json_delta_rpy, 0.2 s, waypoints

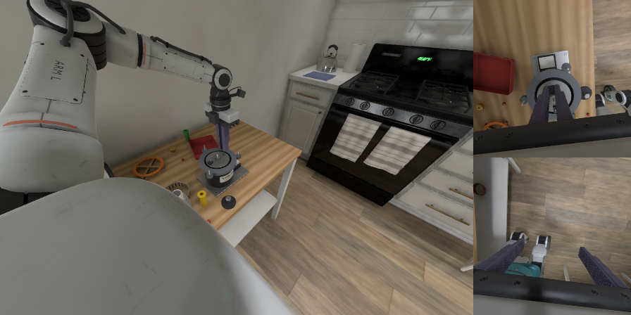R 312 -202 355, 0 0 -100, 0 -100 0, 128. L 451 453 168, 0 1 -100, -1 -100 -1, 13. Base. Head 45 42. Camera 129 59 561, 53 52 -67, 71 -71 0

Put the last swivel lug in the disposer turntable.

{"left": {"position": {"x": 0.0, "y": 0.0, "z": -3.0}, "grip": 0.00}}
